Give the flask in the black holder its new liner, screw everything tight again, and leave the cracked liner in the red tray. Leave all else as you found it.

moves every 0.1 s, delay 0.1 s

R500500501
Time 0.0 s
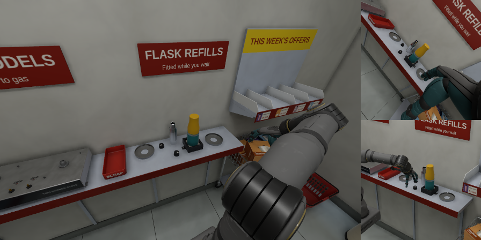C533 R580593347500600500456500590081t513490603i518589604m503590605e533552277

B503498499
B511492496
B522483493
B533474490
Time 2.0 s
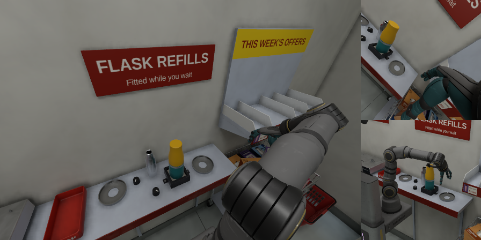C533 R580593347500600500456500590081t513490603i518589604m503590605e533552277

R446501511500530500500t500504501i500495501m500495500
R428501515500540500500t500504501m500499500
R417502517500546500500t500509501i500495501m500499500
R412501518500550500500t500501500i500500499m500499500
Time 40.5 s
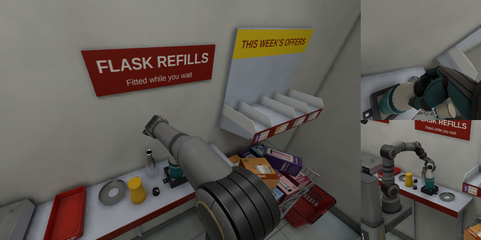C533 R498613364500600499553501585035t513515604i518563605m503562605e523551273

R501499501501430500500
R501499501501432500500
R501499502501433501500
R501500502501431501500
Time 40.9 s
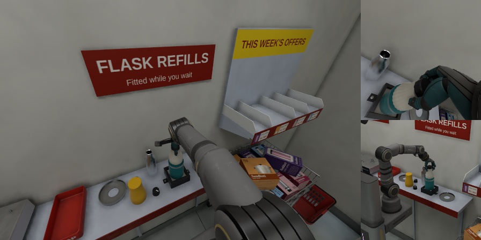C533 R499612364501600498482502598035t513515604i518563605m503562605e528552266

R500500502501428501500
R499499502501426501500
R499499502501424501500
R499499502501424502500
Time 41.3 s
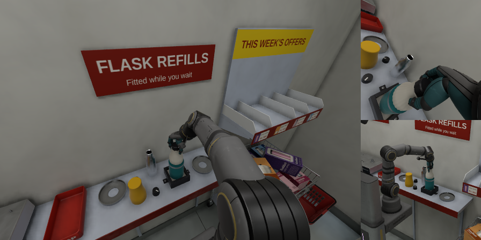C533 R499612364501600498422502562035t513515604i518563605m503562605e529551274

R499499501501425502500
R500499501501431502500
R500499500500441501500
R500499500500459501500t500525493m501492498
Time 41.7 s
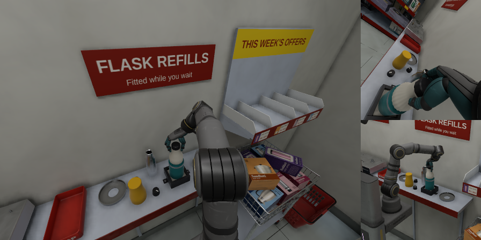C533 R499612364501600500401501490035t513515604i518563605m503561605e521555293

hold
hold
hold
hold
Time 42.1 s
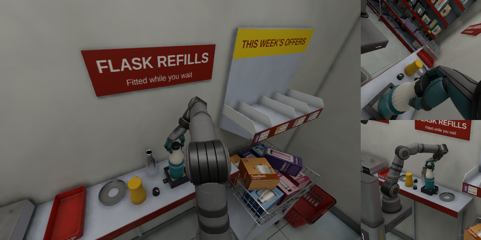C533 R499612364500600500410500456035t512515604i519563605m503562605e518559301

hold
Rt501517496i499488497m500494498
R500499500500501500500t500505500i500497500m500498500
R500499500500503500500t500499500i500501500m500501500
R500499500500508500500t500499500i500502500m500502500
R500499500500520500500t500499500i500502500m500502500
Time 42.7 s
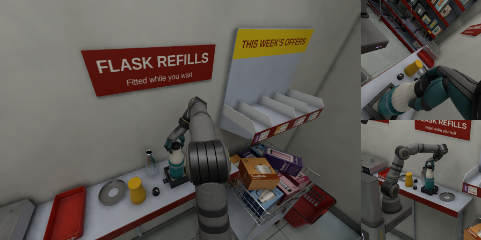C533 R499612364500600500410500457038t512513605i519564605m503563606e518559301

R500500500500534500500t500499500i500502500m500503500
R500499500500550500500t501494500i500506500m500506500
R501500500500562500500m500506500
R501500500500569500500i499503500
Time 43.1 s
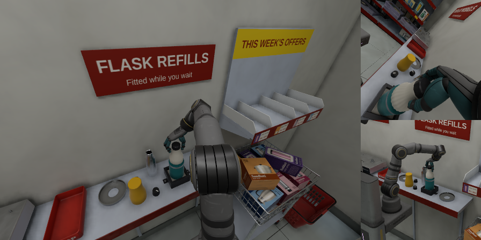C533 R498612364501600500400501491046t512509605i519568605m503568605e520556294

R501500500500572500500t501499500i499501500
R500500500500573501500t500501500
R500499500501573501500
R499498501501572501500t500501500
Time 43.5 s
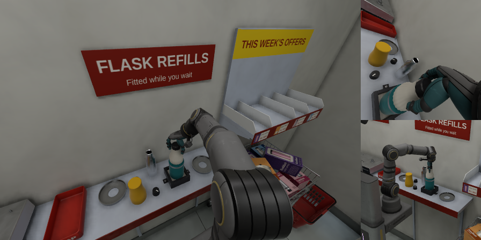C533 R499613364502600499421502561050t512507605i518570605m503570605e528551277

R499497502502570501500
R499497502502569501500
R499498503502568500500
R500499503502569500500
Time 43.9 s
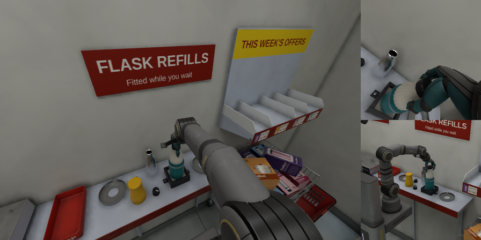C533 R499612364500600498481502598050t512508605i518570605m503570605e529552266

R500499503502571500500
R500499503502573499500
R501498503502574499500
R501498502502571499500
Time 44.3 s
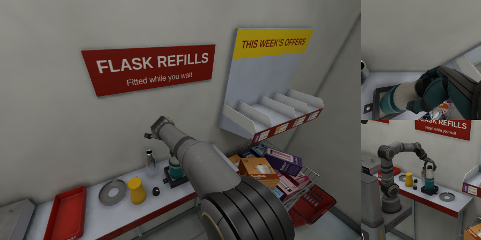C533 R498612364500600498552502586050t512508605i518570605m503570605e524551271

R501499502502564499500
R500500500501549499500
R501500500500531499500
hold
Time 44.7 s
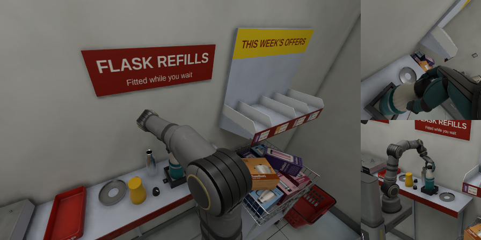C533 R499612364500600500593500538050t512508605i518570605m503570605e520553287

hold
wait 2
Rm500499500
Rt500505500i500495500m500495500
hold
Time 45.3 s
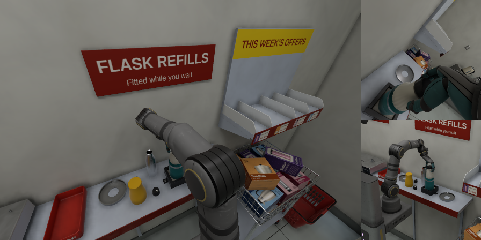C533 R499612364500600500596500530050t512508605i518570605m503570605e519554290

Ri500495500m500495500
Rt500504500i500495500m500495500
Rt500504500i500499500m500495500
Rt500499500i500501500m500497500
